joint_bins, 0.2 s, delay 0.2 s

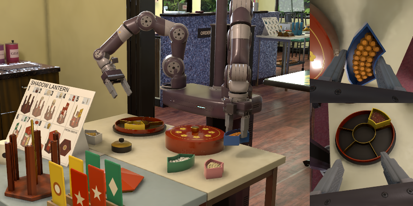R joints 44 -8 65 78 -148 -80 -149, 315 -273 140, 2 69 -72, 100 -2 1, 75. L joints 37 7 23 119 0 30 -38, 302 368 90, 1 1 -100, 3 100 1, 58. Torso joints 629. Base. Camera 1653 1325 583, -68 -70 -23, -72 70 0

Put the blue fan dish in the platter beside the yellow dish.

128 128 128 128 128 128 128 204 110 116 126 136 129 134 106 131 128 128 128 128
